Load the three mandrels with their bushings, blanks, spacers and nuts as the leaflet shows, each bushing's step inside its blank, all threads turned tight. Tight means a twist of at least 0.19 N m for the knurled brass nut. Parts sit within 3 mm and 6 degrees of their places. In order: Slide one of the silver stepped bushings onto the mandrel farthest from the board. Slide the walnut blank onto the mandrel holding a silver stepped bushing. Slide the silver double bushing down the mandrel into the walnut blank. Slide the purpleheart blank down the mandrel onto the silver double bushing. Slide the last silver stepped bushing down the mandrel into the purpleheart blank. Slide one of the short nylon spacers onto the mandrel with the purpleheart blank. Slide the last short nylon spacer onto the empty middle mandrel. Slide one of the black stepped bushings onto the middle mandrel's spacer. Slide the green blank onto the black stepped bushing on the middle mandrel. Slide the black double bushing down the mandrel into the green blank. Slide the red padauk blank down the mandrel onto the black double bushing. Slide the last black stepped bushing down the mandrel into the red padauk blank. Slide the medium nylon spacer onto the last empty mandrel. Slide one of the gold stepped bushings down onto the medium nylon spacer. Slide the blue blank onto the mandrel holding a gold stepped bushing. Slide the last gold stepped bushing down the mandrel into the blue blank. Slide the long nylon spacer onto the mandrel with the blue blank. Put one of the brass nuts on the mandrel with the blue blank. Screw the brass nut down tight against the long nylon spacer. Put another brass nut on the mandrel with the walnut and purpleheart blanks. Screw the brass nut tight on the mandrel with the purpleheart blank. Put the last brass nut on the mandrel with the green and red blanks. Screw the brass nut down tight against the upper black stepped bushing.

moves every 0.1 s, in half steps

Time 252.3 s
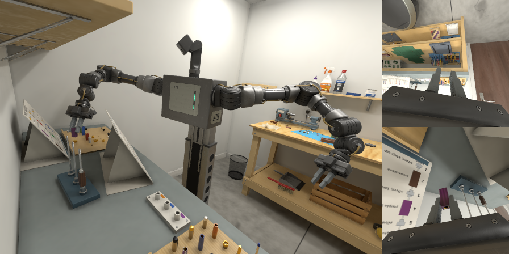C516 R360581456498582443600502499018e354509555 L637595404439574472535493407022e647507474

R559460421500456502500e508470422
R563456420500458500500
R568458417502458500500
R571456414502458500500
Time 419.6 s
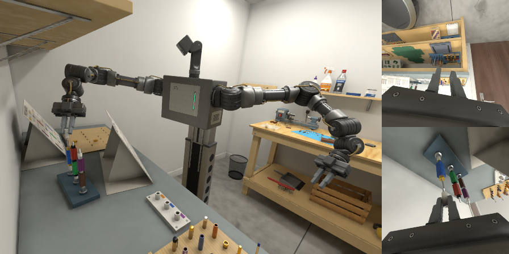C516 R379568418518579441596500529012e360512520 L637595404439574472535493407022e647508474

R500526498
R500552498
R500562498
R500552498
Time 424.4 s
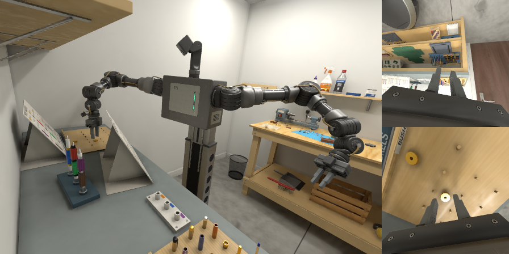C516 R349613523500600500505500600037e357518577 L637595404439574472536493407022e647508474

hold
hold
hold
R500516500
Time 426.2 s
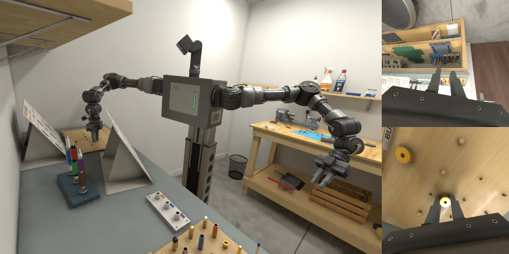C516 R349619523500600500505500600024e356521576 L637595404439574472536493407022e647507474

R503476486500494500500
R509468459500486498500
R515464432500478498500
R517460405501470496500
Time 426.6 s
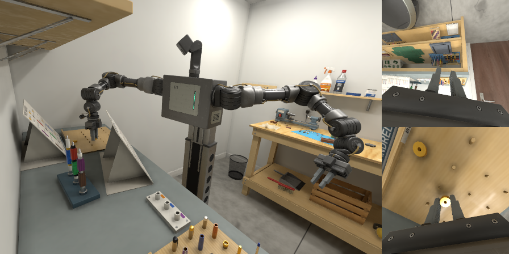C516 R351615518500600500499500600024e355519570 L637595404439574471536493407022e647507474

R518458393501466496500
R517458387501462494500
R517456391501460494500e502464390
R516456395499458494500
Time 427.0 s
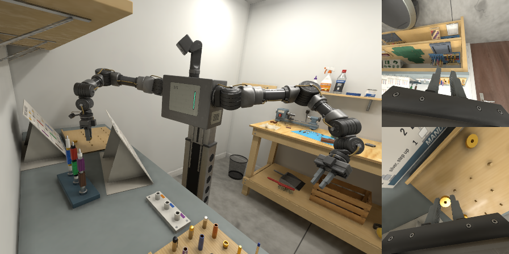C516 R354606495504600502472500596024e354513550 L637595404439574472536493407022e647507474

R512456400499458496500
R511456404499458496500
R511458406498458498500
R513458409497458497500
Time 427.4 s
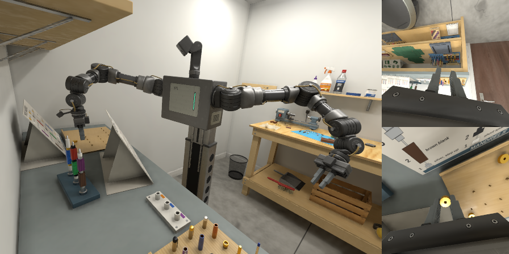C516 R357597476506600503446501584024e357507532 L637595404439574472536493407022e647508474

R512456410496458499500
R511456414496458499500
R511456414496458501500
R511456414496458501500
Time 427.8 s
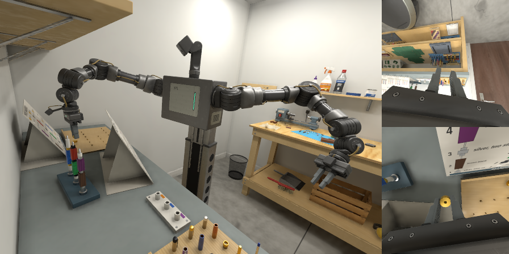C516 R359589459507600502424504565024e364502516 L637595404439574472536493407022e647508474

R512456412497458503500
R514456413497460505500
R518452410497460505500
R523448407497458505500
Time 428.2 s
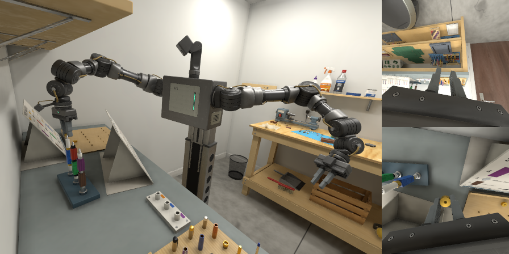C516 R362580442504600502409503542024e375497499 L637595404439574472536493407022e647508474

R530446402497458505500
R544450403497462505500
R557454412497468503500e596484419
R563470438499476504500
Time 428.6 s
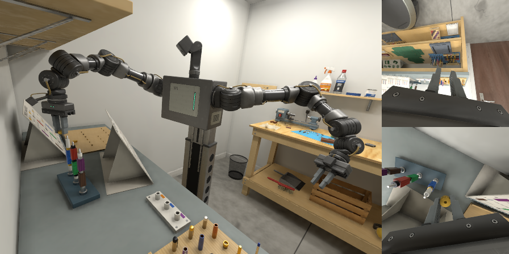C516 R370571423501600500401501517024e393494481 L637595404440574472536493407022e647508474

R559486466500484502500
R540500488
R516502500
hold
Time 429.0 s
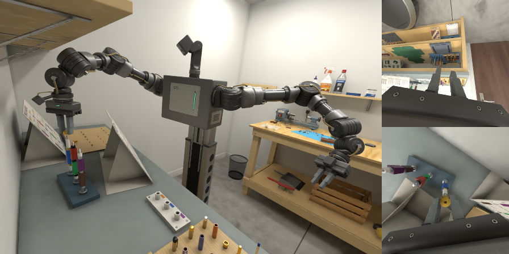C516 R378569419500600500400500510024e398492479 L637595404439574472535493407022e647508474

hold
hold
hold
hold
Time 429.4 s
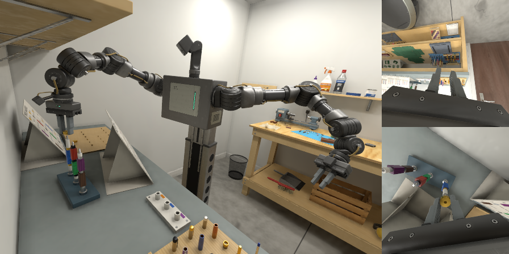C516 R378569419500600500400500510024e397492479 L637595404439574472536493407022e647508474

hold
hold
hold
hold
R500502502
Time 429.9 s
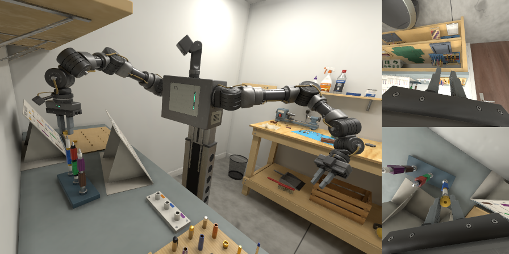C516 R378569419500600500400500510024e397492479 L637595404439574472536493407022e647507474

R500504502
R500508500
R500510500
R500512500
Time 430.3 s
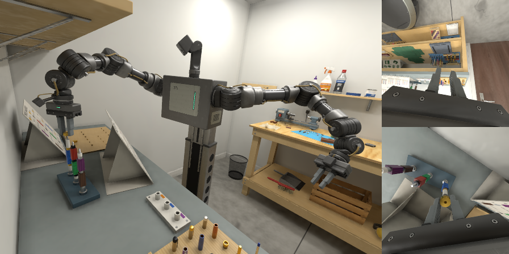C516 R378570419500600500400500510024e397492479 L637595404439574472536493407022e647507474

R500510500
R500512502
R498512502
R498512502
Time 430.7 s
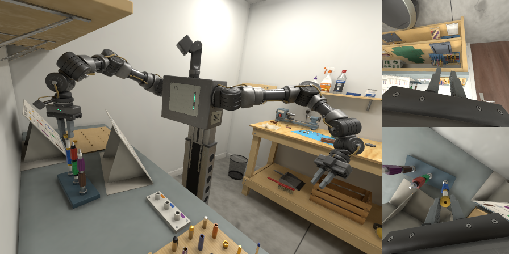C516 R378573419500600500400500510024e396494479 L637595404439574472536493407022e647508474

R500512502
R500508502
hold
hold
R500508502500544500500
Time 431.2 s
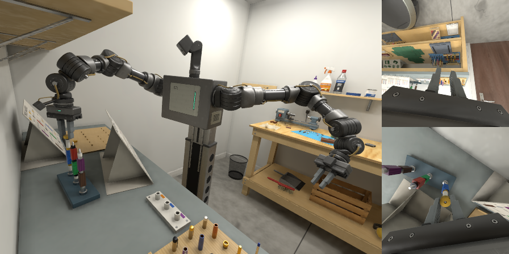C516 R378573419500600500400500510024e396494479 L637595404439574472536493407022e647508474

R500508502500588500500e496510499
R497508503500614500500e496508499
R497506503500618500500e498502500
R497506503500620498500e498502500
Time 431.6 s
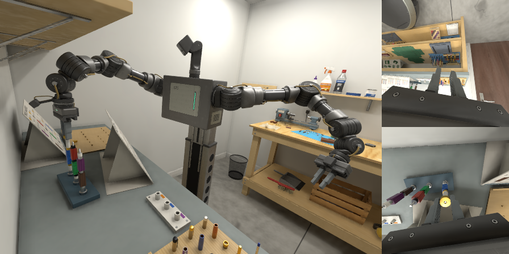C516 R378573419500600500427500569024e395495479 L637596404439574472536493407022e647508474

R497506503500614498500
R497506503500576500500e498502500
hold
hold
